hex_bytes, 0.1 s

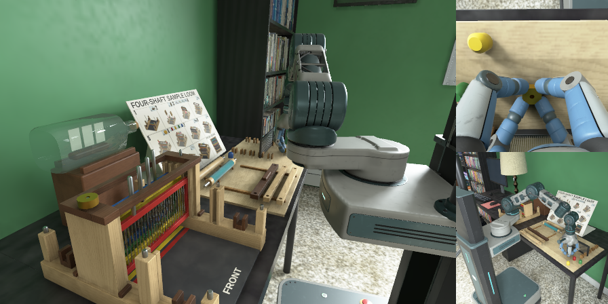R 266 361 1085, 0 100 0, -93 0 -37, 20, tips 0 -19 155, 19 0 157, 0 20 157, -20 0 156. Base. Camera 388, 1 33 94, 100 -2 0

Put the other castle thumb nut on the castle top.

80B8057A6800800800F88800800800800800800800800800800800800800800800
